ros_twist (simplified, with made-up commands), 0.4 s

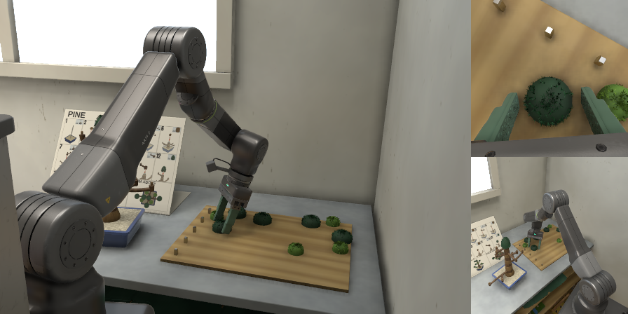R 584 -214 28, -13 32 -94, 92 38 0, 68. Base. Camera -518 -308 555, 95 5 -29, 6 -100 2

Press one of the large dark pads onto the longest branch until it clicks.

twist: {linear: {x: 0.001, y: 0.000, z: -0.001}, angular: {x: 0.00, y: 0.00, z: 0.00}}
gripper: {position: 0.045}
cmd_vel: {linear: {x: 0.000, y: 0.000}, angular: {z: 0.000}}
